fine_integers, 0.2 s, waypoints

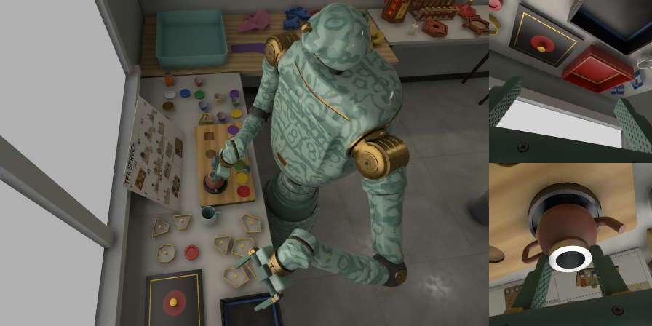R 374 -120 106, 34 -21 -92, 51 86 0, 47. L 466 331 270, 64 0 -77, -1 100 0, 110. Base. Camera 559 407 1095, -28 -45 -85, -89 46 4
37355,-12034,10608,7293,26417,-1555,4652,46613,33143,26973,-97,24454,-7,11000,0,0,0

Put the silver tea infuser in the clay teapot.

37356,-12031,10573,7291,26427,-1541,5752,46622,33152,26977,-96,24452,-5,11000,1,1,0
